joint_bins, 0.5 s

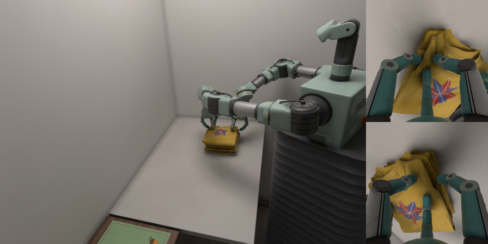R joints 88 15 -106 97 -133 86 85, 526 -26 93, 23 0 -97, -89 40 -21, 42, tips 0 -29 146, 25 15 147, -25 15 147. L joints 85 9 -100 48 -104 84 -76, 647 55 93, 3 -17 -98, 1 -99 17, 26, tips 0 21 146, 18 -10 146, -18 -10 146. Torso joints 379. Base. Camera -292 1004 871, 69 -54 -48, -66 -75 -10

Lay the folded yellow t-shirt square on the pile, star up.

136 130 131 136 133 135 128 75 128 128 128 128 128 128 128 128 128 136 131 128 133 130 135 128 56 128 131 128 131 126 128 125 126 128 128 128 128 128
